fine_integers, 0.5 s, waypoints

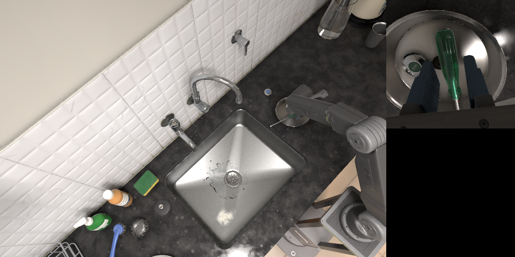R 429 -206 899, -4 -15 -99, -97 25 0, 32. Camera 290 356 1914, 37 -17 -91, -67 -73 -14
42932,-20575,89934,18493,-23795,1424,3241

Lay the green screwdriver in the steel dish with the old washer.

41341,-19682,98153,18513,-23800,1428,7241
